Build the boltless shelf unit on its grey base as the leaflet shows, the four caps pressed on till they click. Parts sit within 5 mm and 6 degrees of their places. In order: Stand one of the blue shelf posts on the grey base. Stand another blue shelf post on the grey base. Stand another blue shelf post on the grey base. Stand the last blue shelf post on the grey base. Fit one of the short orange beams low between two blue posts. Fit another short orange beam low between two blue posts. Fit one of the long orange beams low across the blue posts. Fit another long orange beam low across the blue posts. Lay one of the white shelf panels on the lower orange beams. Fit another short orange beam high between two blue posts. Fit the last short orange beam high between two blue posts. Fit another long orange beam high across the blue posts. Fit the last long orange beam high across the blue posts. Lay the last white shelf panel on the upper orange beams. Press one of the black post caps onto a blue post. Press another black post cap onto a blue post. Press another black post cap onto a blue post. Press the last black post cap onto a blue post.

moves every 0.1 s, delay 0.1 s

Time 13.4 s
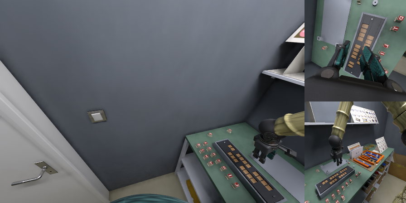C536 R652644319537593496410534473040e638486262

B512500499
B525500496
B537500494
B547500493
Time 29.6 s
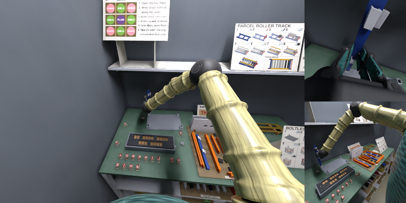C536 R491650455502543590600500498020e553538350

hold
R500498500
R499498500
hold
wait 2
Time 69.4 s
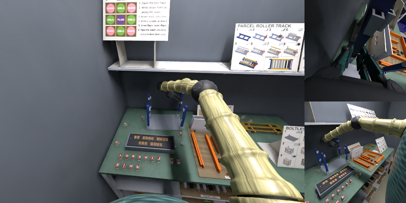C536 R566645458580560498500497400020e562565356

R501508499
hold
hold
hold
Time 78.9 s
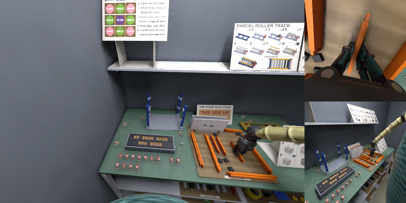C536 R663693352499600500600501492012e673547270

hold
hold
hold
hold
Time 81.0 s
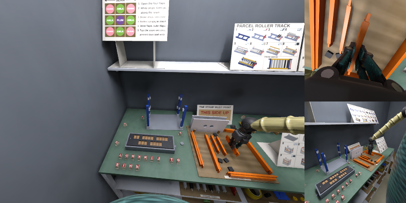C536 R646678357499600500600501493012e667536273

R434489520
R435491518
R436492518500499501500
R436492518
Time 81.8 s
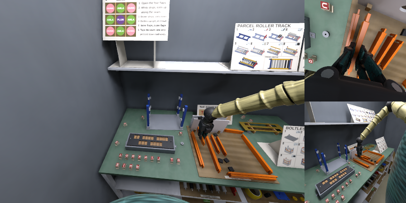C536 R592670373500600499600500494012e640523308

R438490524
R439491525500499500500
R440490528
R440490531
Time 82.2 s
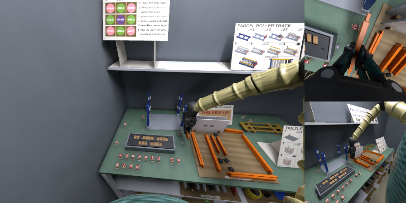C536 R565666382500600500600500496012e621521322

R442490534
R444491536500499501500
R445490539e459511524
R448490541
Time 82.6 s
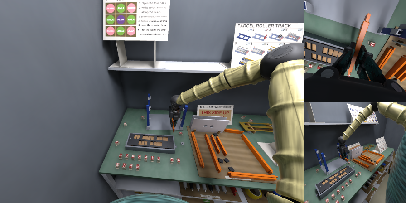C536 R540662397500600499600500496012e604525334

R449490544
R452491545501499500500
R455491548
R457491549
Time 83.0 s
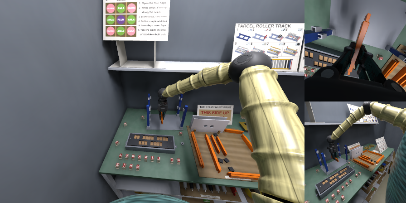C536 R518658415500600498600500497012e586532344

R459494544
R463497535
R471501520
R482503507
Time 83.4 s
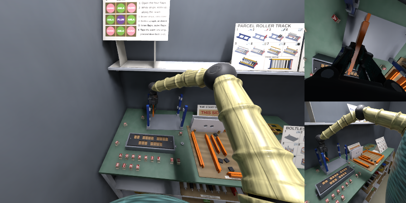C536 R500656434500600498600500498012e568544351

R493502501
R499500500
hold
R500500500
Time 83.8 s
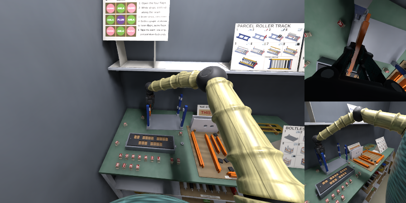C536 R495657436500600499600500498012e563546352

hold
hold
hold
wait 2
R501500500
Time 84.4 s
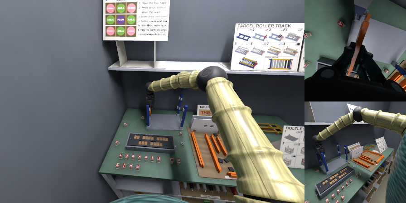C536 R495657436499600499600500498012e564546352

hold
hold
hold
R500499499500499500500
R499500499500498500500
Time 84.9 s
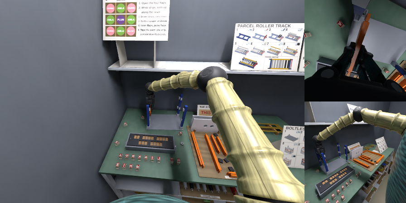C536 R495657436499600499600500498012e564546352

R499500498500496500500
R498501499500495500500
R497500500500495500500
R496501502500496500500
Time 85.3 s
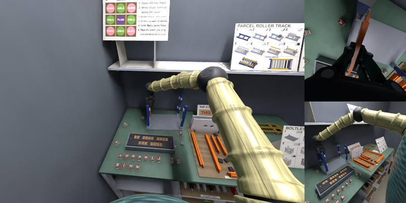C536 R495657435499600499600501504012e564547352

R496500504500497500500
R496500503500500500500
R495500501501503500500
R494500499501504500500e493497500
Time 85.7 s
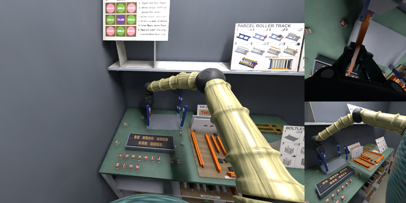C536 R493658436499600499600501507012e563548353

R494500499500504500500e493497499
R495501498500505500500
R497503499
R499504499
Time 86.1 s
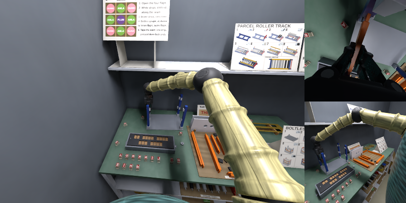C536 R491658436499600499600501500012e560548353

R500505500
R500505500
R500506500
R500508499
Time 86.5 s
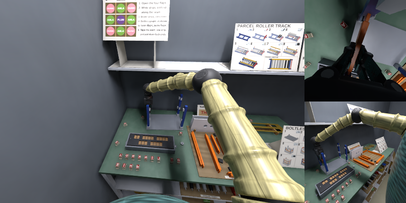C536 R491660436499600499600501499012e559549353

R500509499
R500500500500500500500
R500500499500500500500
hold
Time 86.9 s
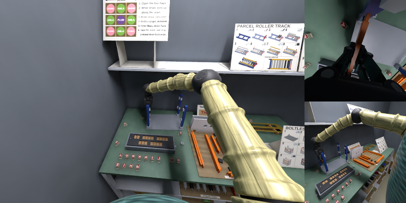C536 R491661436499600499600501499012e559550354

R500499499
hold
hold
R500496499
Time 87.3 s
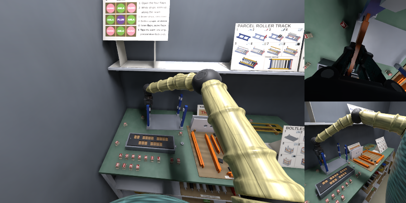C536 R491661436499600499600501499012e560549353

R500494499
R500494499
hold
hold
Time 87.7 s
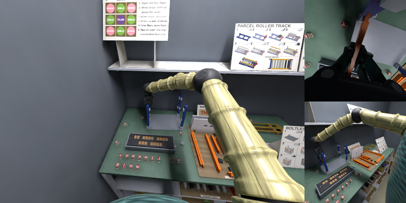C536 R491660436499600499600501499012e560549353

hold
hold
R499499499502500500500
R499499499504501500500
R499501499505501500500
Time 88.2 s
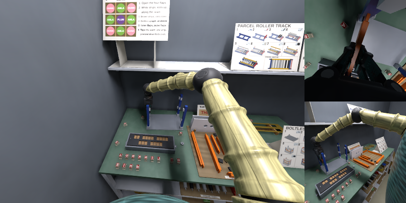C536 R491660436499600501600501499012e560548353

R499503499
R500506500
R500506500
R500506500
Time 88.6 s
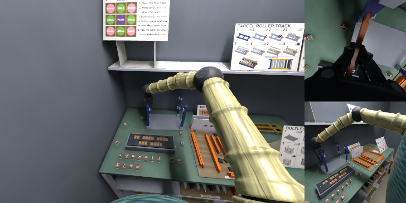C536 R491661436499600504600501498012e560546352

R500505500
R500505500
R500505500
R500505500
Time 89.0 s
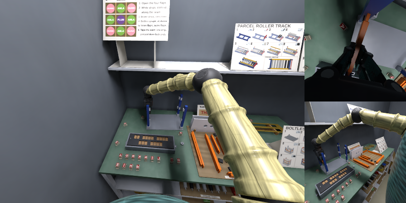C536 R491664436499600504600501498012e560548353

R500505500
R500504500
hold
R500501499
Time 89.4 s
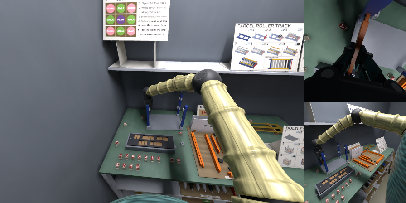C536 R491666436499600504600501498012e560550353

hold
hold
hold
R500499500500500500514
hold
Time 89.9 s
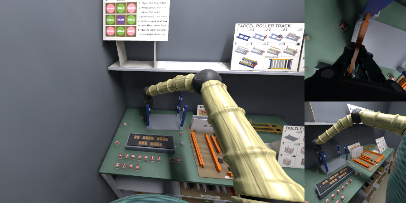C536 R491666436499600504600501498012e560550353

R500498500
hold
hold
hold
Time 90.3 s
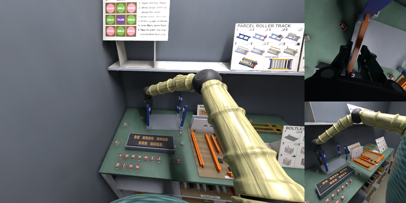C536 R491665436499600504600501498026e560550353

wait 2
R500489499
R501477498
R510467494500503500500
R522465487500505500500
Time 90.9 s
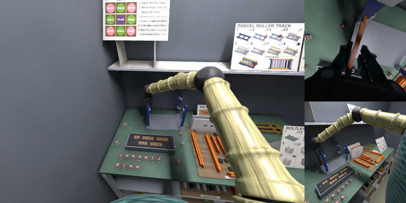C536 R491659435499600504600501498026e561546352

R539475478500509501500e534463485
R552489471499512501500e542466482
R559496467499513500500e546470480
R561498466499513500500e546472478
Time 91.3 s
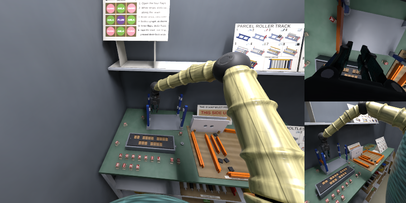C536 R509651425499600505599502483026e574532346

R560497467498514501500e544474476
R559497467498514501503
R560498466499514500500
R561498467499515500500
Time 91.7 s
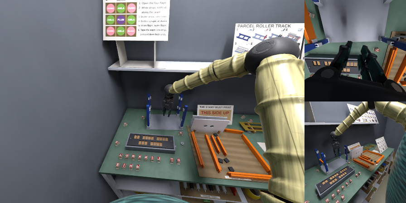C536 R534649411499600504593503464029e593520336

R562498469498518500500
R563499471498522500500
R563500475499525500500e530485472
R564501479499528500500e527487473
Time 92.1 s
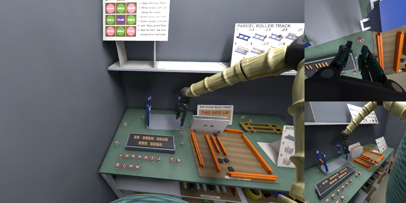C536 R561649399499600503579503439029e610512323

R566501485498530500500e526492476
R567502491498529500500e525497479
R568502497499527500500e526501481
R568502500499523500500e526505483
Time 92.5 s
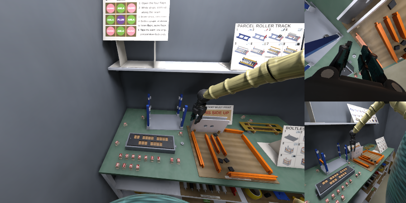C536 R589649393499600502547502412029e622509312

R568500503499519500500e525508484
R566500505499515500500
R567499507500513499500
R567499507500512499500
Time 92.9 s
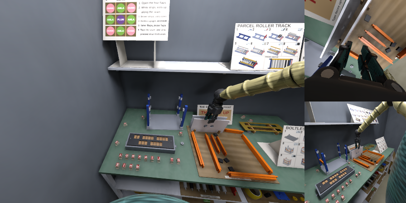C536 R618650395498600501521501402029e634513305

R567499508500511499500
R566499507500511499500
R566499507499511499500
R566500507499511499500
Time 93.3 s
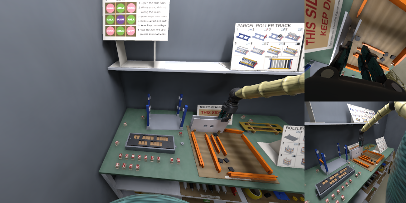C536 R647649398499600501504501400029e644520300

R565504508500511499500e512522502
R564510508500511499500e511527506
R555525507500509499500e510535510
R546541506500507499500e507542515
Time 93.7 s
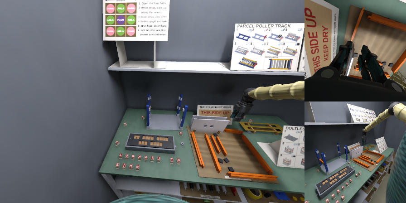C536 R675653401499600500488500401029e651531300

R529555504501505499500e504543517
R514559502e501540517
R504552500
R499538501501500499500
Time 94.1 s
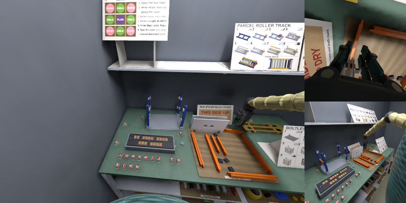C536 R687676402499600499482499402029e653549307

R497522501
R497509500
hold
R498500499
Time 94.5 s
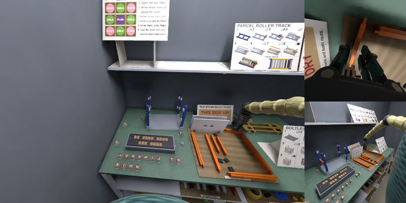C536 R687684402499600500482500402029e652557310

hold
hold
hold
hold
hold
